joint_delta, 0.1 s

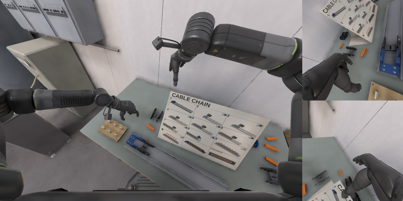R joints 106 37 -86 109 -109 88 -107, 478 -105 345, 0 0 -100, 100 0 0, 96, tips 15 -12 123, 21 106 124, 4 106 125, -13 107 122, -28 104 102. L joints 91 49 -116 108 97 -31 -22, 413 126 90, 0 1 -100, -30 95 1, 47, tips 15 -4 124, 15 -90 126, 6 -44 74, -10 -40 66, -21 -39 59. Torso joints 393. Base. Head 0 48. Camera 71 1 623, 67 0 -74, 0 -100 0

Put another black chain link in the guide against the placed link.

R501500501500502501499500 L462416559401642428286499t500500500m500500499r500500500l500500499 T498 B500500500 E500500
